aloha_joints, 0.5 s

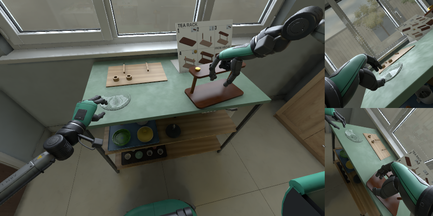R joints 118 87 -101 119 93 -61 4, 464 -300 229, 1 0 -100, 88 48 1, 35, tips 14 22 125, 24 71 126, 6 71 126, -10 40 66, -21 39 59. L joints 15 53 -37 115 -39 -23 86, 548 156 71, 68 -24 -69, -65 23 -72, 30, tips 15 -24 124, 24 -69 125, 6 -69 125, -10 -40 66, -21 -39 60. Torso joints 245. Base. Head -11 41. Camera 135 -17 495, 65 -15 -75, -20 -98 2
[0.268, 0.919, -0.654, 2.002, -0.672, -0.396, 1.501, 0.31, 0.015, -0.024, 0.124, 0.024, -0.069, 0.125, 0.006, -0.069, 0.125, -0.010, -0.040, 0.066, -0.021, -0.039, 0.060, 2.068, 1.520, -1.770, 2.077, 1.626, -1.063, 0.067, 0.36, 0.014, 0.022, 0.125, 0.024, 0.071, 0.126, 0.006, 0.071, 0.126, -0.010, 0.040, 0.066, -0.021, 0.039, 0.059, 0.245, 0.000, 0.000, 0.000, -0.200, 0.720]

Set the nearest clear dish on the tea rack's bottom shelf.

[0.308, 0.770, -0.663, 1.808, -0.805, -0.292, 1.545, 0.32, 0.015, -0.024, 0.124, 0.023, -0.069, 0.125, 0.006, -0.070, 0.126, -0.010, -0.040, 0.066, -0.021, -0.040, 0.059, 2.069, 1.521, -1.768, 2.077, 1.627, -1.065, 0.067, 0.36, 0.014, 0.021, 0.124, 0.024, 0.071, 0.126, 0.006, 0.071, 0.126, -0.010, 0.040, 0.066, -0.022, 0.039, 0.058, 0.245, 0.000, 0.000, 0.000, -0.200, 0.720]
